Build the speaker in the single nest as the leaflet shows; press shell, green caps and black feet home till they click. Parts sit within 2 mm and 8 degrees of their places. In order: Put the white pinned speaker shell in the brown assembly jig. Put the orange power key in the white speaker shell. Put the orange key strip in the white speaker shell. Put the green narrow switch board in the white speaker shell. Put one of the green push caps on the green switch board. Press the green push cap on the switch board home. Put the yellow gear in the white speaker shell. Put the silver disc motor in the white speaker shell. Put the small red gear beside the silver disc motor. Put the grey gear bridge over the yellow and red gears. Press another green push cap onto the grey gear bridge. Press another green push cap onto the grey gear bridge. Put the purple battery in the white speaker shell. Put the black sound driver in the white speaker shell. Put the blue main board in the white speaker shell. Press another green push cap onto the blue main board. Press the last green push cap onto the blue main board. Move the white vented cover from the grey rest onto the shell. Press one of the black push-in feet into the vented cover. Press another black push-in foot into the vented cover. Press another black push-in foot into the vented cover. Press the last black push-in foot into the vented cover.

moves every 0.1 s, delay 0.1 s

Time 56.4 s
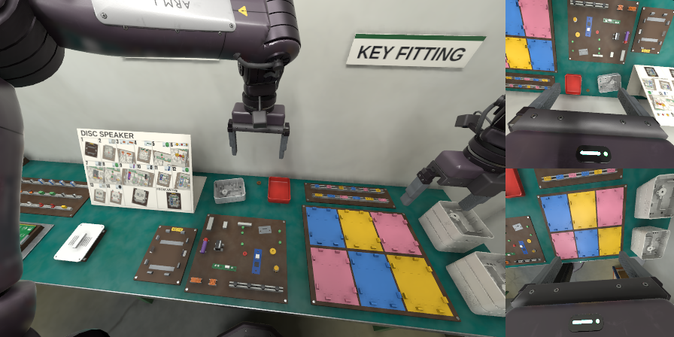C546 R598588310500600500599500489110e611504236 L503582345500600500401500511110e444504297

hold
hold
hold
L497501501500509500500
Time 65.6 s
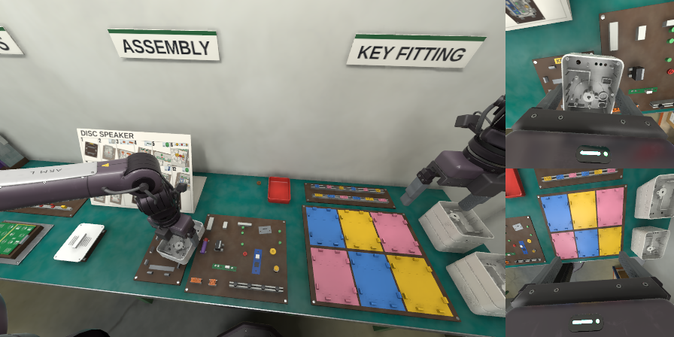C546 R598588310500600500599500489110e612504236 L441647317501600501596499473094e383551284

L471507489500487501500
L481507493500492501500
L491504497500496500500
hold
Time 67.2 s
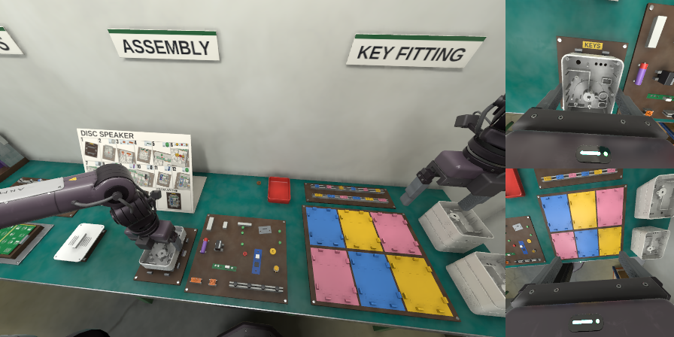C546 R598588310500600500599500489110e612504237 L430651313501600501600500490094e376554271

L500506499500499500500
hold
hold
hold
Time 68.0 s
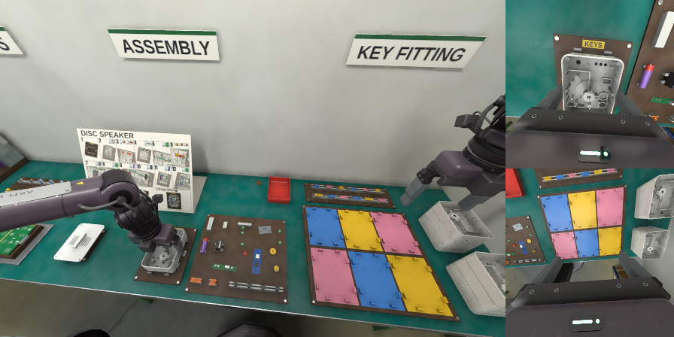C546 R598588310500600500599500489110e612504237 L430655313500600501600500491094e376554272

L500507499
L500510499
L500513499
L500515499
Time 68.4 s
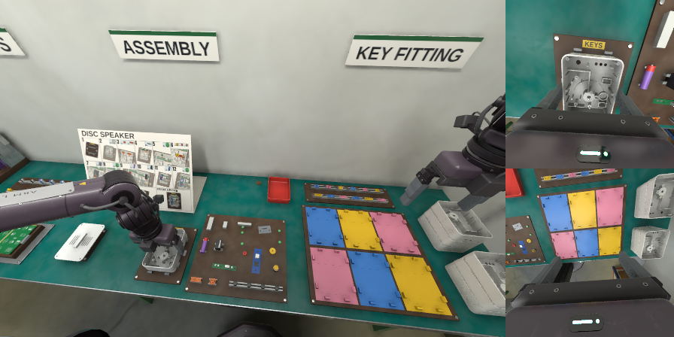C546 R598588310500600500599500489110e612504238 L430655314500600501600500491094e376555274

L500515499
hold
hold
hold
L500508499
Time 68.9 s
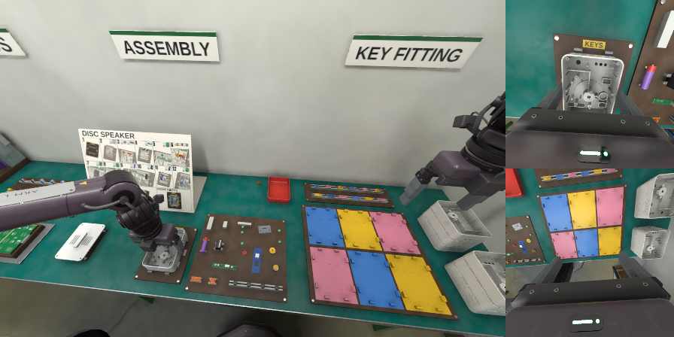C546 R598588311500600500599500489110e612504239 L429655314500600501600500491094e376555275

L500501499500500500510
L500500499
hold
hold
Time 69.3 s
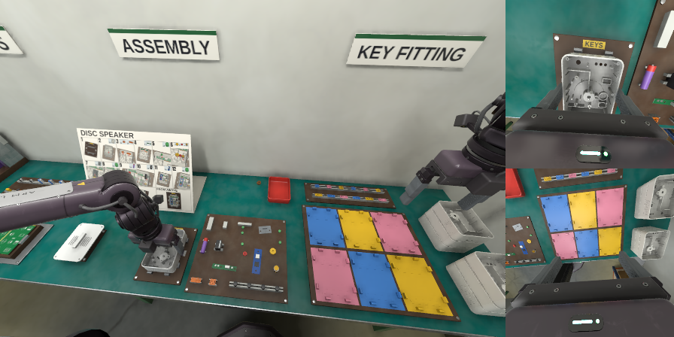C546 R598588310500600500599500489110e612503237 L430655313500600501600500491094e376555272

hold
hold
hold
L500499498
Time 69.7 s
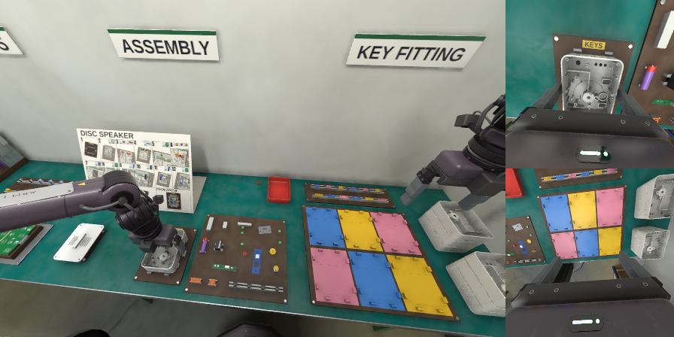C546 R598588310500600500599500489110e612504237 L430655313500600501600500491104e376555272

hold
hold
hold
L500496500
L500491500
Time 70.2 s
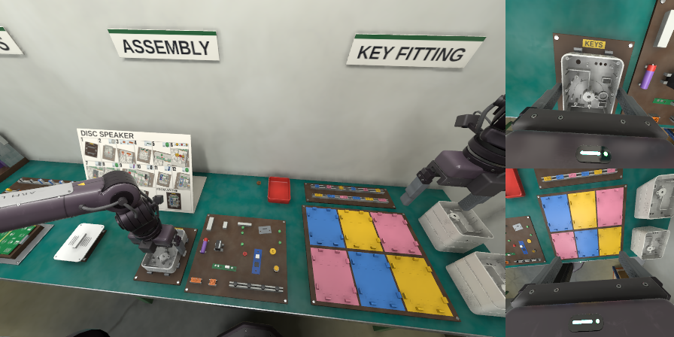C546 R598588310500600500599500489110e612504237 L430655313500600501600500491104e376555272

L500484499
L502480497500500500460
Re499500503 L511484493500499500460e502493504
L522491487500497500460
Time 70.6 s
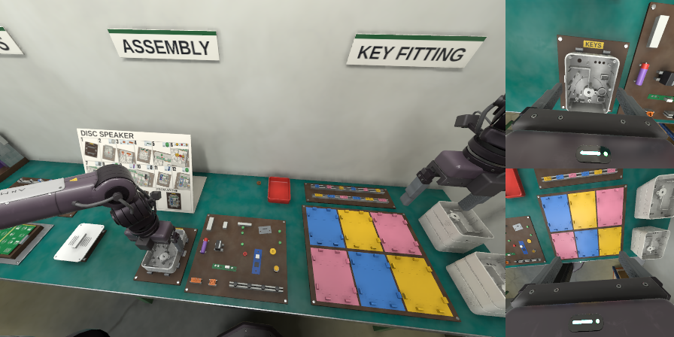C546 R598588310500600500599500489110e612504237 L430649312500600501600500491104e376554271

L534496479500494500460
L544499473499493500460
L551499470499492500460
L553500468500491499460e535500548
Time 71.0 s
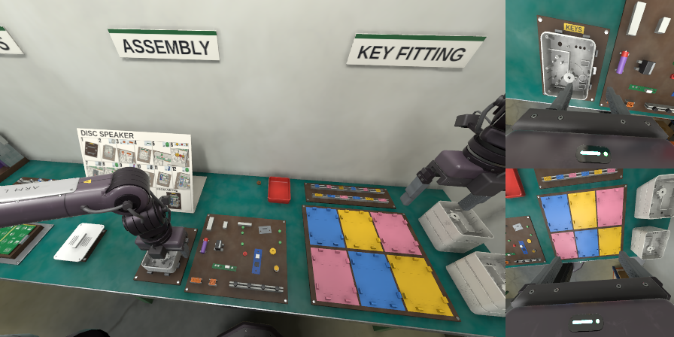C546 R598588310500600500599500489110e612504237 L444647304500600500600500499064e380552280

L549505470500492499460
L542510474500493499472
L531510481500495499500
L519508488500496500500
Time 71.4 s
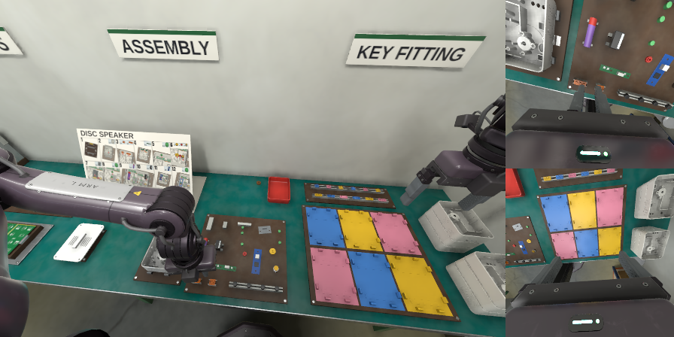C546 R598588310500600500599500489110e612504237 L465649292500600500599500510013e397554299

L508504494500498500500
L502501497
hold
hold
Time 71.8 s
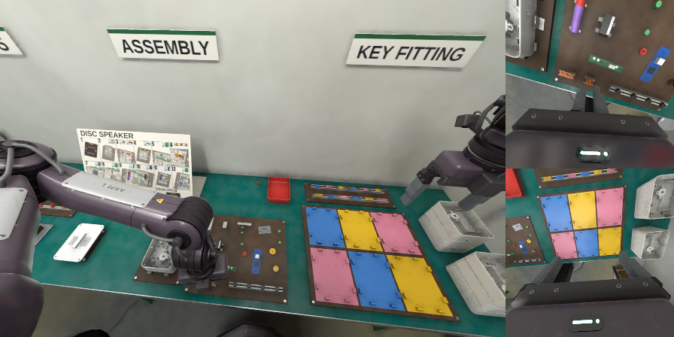C546 R598588310500600500599500489110e612504237 L471651289500600500599500514013e403557304

hold
hold
L498500500
hold
hold
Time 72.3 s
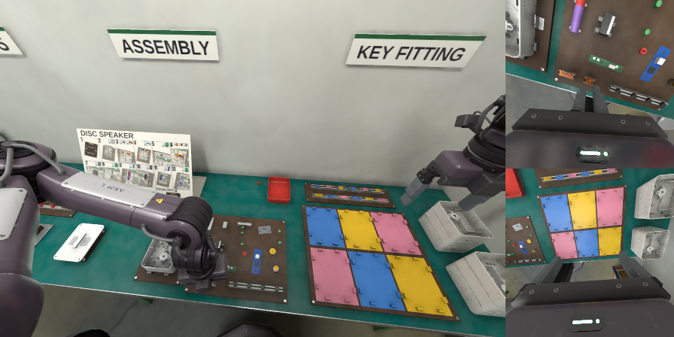C546 R598588310500600500599500489110e612504237 L471651289500600500599499513013e403557303

L499500499
hold
hold
L499506499
L499512498
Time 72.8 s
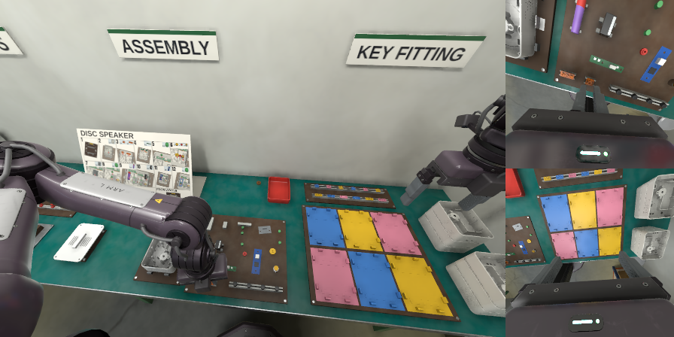C546 R598588310500600500599500489110e612504237 L470652289500600500599500513013e403558303

L499512498
L499509499
L499508499
L500506499
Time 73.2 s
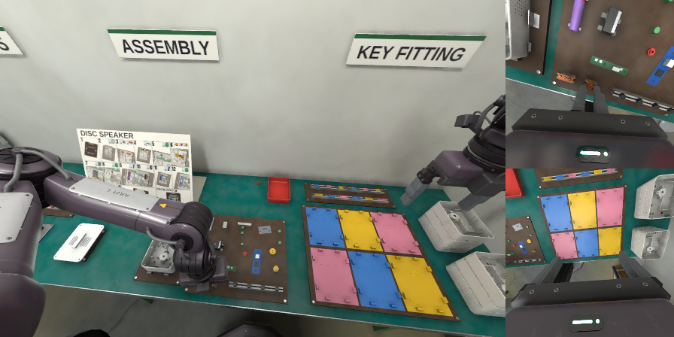C546 R598588310500600500599500489110e612504237 L470657289500600500599500513013e403560303

L500503499
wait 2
L499499499
L499498499
hold
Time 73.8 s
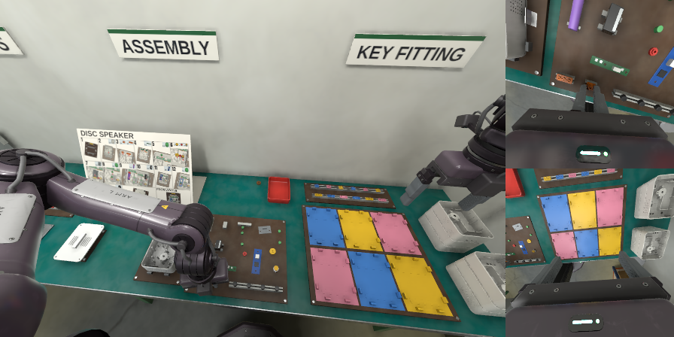C546 R598588310500600500599500489110e612504237 L470658288500600500599500513013e403561303

L500499500
L500500500500500500494
hold
hold
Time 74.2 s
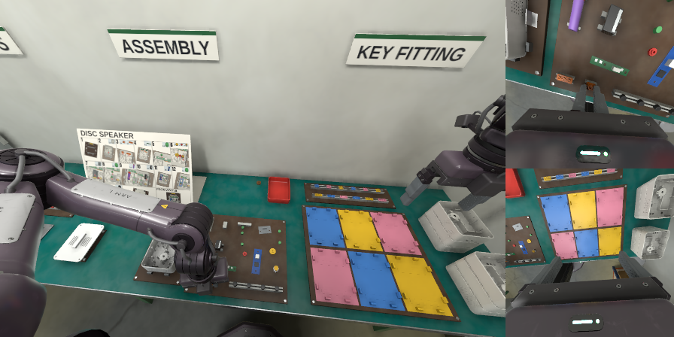C546 R598588310500600500599500489110e612504237 L470657289500600500599500513013e403561303

hold
hold
hold
hold
L499499499500500500497
